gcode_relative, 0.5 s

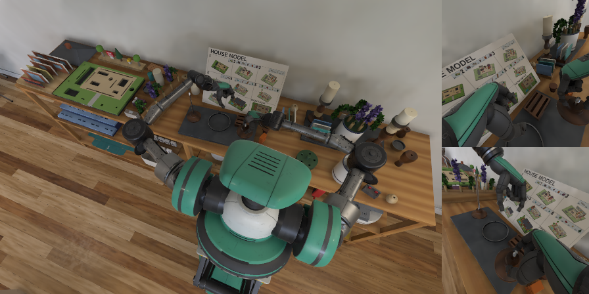R 469 139 922, -18 32 -93, 87 50 0, 17, tips 16 25 124, 15 68 125, 7 45 63, -10 42 56, -22 42 51. L 551 262 963, -14 -33 -93, -91 42 -1, 29, tips 15 -16 124, 15 -77 126, 6 -44 74, -10 -41 66, -21 -39 60. Base. Camera -134 7 1815, 45 20 -87, 37 -93 -2

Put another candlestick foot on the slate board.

T1 G91 G1 X0.2 Y0.0 Z-69.9 A0.0 B0.0 C0.0 S2.2
